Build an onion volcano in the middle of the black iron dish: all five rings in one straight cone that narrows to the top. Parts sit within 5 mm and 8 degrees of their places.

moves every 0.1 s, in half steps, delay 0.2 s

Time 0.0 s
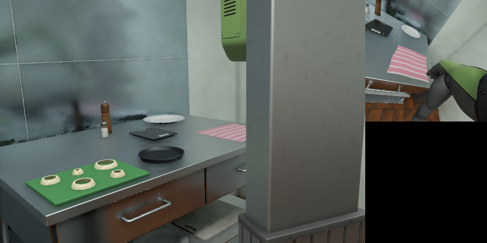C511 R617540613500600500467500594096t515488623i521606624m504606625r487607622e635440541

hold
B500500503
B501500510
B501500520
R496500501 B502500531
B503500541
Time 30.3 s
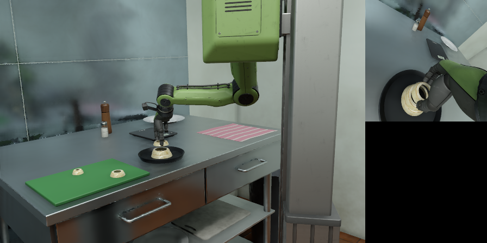C511 R475585578500600500479500598048t516514625i524577625m507577626r490541560e555533544

R500518500500490502500
R500512498500494502500
R498506500500496500500t500504500m500497499
Rt500501500i500499500m500499500
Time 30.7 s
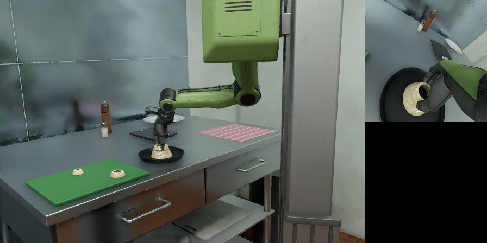C511 R475590579500600500471500596048t516514625i524577625m507577626r490541560e556534543

Rt500499500i500501500m500501500
R500500500t500498500i500503500m500503500
Rt500497500i500504500m500504500
Rt500496500i500505500m500504500
Rt500496500i500506500m500506500r500499503
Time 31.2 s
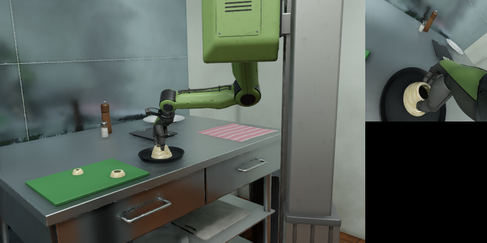C511 R475590579500600500470500595051t515512625i524578625m507579626r490541560e556534543

Rm500504500r500499504
Rt500499500r500499505
hold
hold
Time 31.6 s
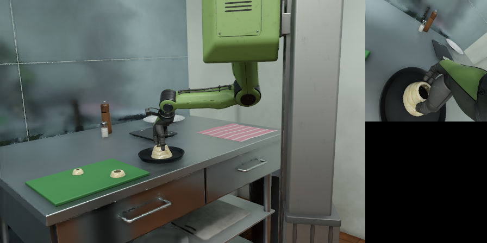C511 R475590579500600500470500595061t515508625i524584625m507585626r490540562e556534543

Rr500500501
hold
R500500498
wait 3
R500484500500508500500
R500470498500512500500
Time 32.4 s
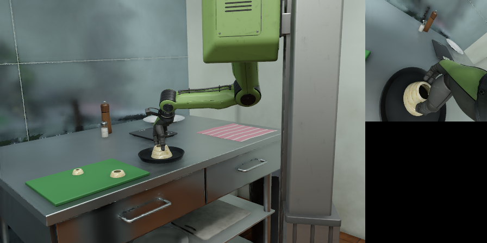C511 R475590579500600500470500595062t515508625i524585625m507585626r490540566e556534543

R491462486500504500500
R482466471500492500500
R475478458500476500500
R471490449500466500500
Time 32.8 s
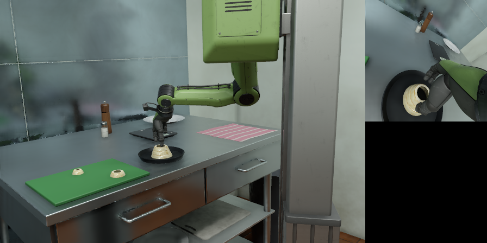C511 R474585577500600500474500597062t515508625i524585625m507585626r490540566e555534544

R470498445500462500500
R467502444500462500500
R465506442500462500500
R460508437500462500500
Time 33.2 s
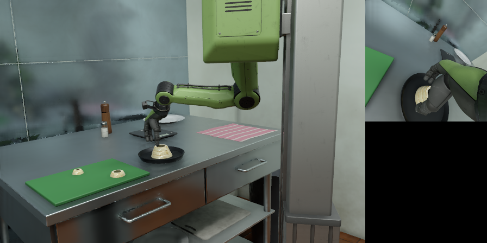C511 R468582567500600500452500588062t515508625i524585625m507585626r490540566e554536540

R459508431500462500500
R456508428500462500500
R455506424500464500500
R452508418500464500500
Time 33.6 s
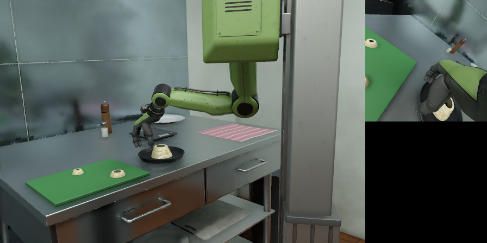C511 R460584554500600500430500571062t515508625i524585625m507585626r490540566e552541531

R449508415500462500500
R449510413500462500500
R449512415500466500500
R454514420498468500500
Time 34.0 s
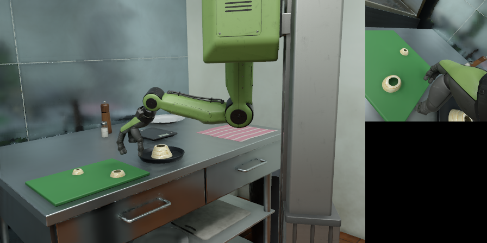C511 R450585538500600500414500550062t515508625i524585625m507585626r490540566e544547517

R465516440500476502500
R477518460500484502500
R490512480
R496504493
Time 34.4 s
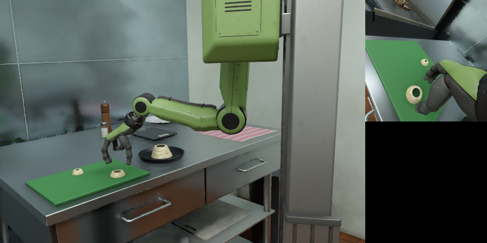C511 R441588524500600501405500532062t515508625i524585625m507585626r490540566e536550504

hold
hold
R502514500
R502528500500500498500
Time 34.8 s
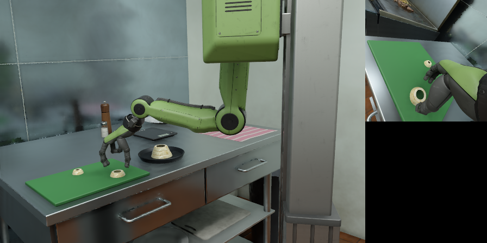C511 R440590522500600500405500530062t515508625i524585625m507585626r490540566e535550502

R502532500
R500524498t500504500i500495500m500496500
R500516498t500511500i500487500m500488500
R500510500t500511500m500488500
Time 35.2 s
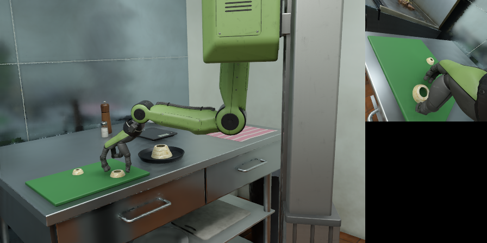C511 R440594522500600500405500530062t515508625i524585625m507585626r490540566e535550502

Rt500510500i500489500m500488500
Rt500508500i500495500m500494500
R500500500t500500499i499500500m500499499
Rt500503499i499500500m500499499r500500498
